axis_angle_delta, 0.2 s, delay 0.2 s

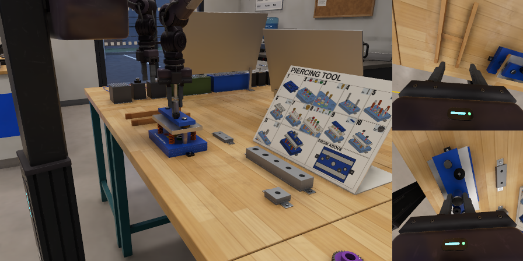R 318 -18 147, 0 0 -100, 93 -38 0, 25. L 369 271 190, 1 0 -100, 1 -100 0, 60. Base. Camera -219 -888 403, 55 77 -33, 81 -58 -1

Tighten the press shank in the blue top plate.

right position: 0.0 0.1 0.0; rotation: -0.01 -0.01 -1.00 53.9; gripper: 1.8
left position: 0.0 0.0 0.0
base: 0.0 0.0 0.0
